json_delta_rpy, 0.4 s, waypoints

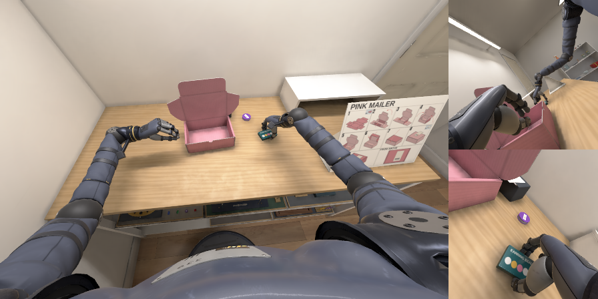R 606 -336 815, 0 0 -100, 98 19 0, 51, tips 15 12 124, 23 78 125, 6 80 126, -10 40 66, -21 39 60. L 570 122 920, 1 -79 -62, -1 62 -79, 5, tips 15 -36 125, 23 -57 125, 6 -57 126, -10 -40 66, -21 -39 60. Base. Head -10 55. Camera 122 -13 1412, 57 -10 -81, -18 -98 0

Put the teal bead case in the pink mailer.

{"right": {"position": {"x": 0.0, "y": 0.0, "z": 0.1}, "grip": 0.36, "thumb": {"thumb_x": 0.9, "thumb_y": 6.1, "thumb_z": 0.1}, "index": {"index_x": 0.3, "index_y": -3.2, "index_z": 0.1}, "middle": {"middle_x": 0.0, "middle_y": -5.2, "middle_z": -0.8}, "little": {"little_x": 0.2, "little_y": 0.2, "little_z": 0.1}}, "left": {"grip": 0.06, "thumb": {"thumb_x": 0.7, "thumb_y": -0.7, "thumb_z": -0.5}, "index": {"index_x": 0.3, "index_y": -0.1, "index_z": 0.4}, "middle": {"middle_x": 0.0, "middle_y": -0.6, "middle_z": -0.3}, "ring": {"ring_x": -0.1, "ring_y": -0.2, "ring_z": -0.3}, "little": {"little_x": 0.3, "little_y": 0.7, "little_z": 0.1}}}
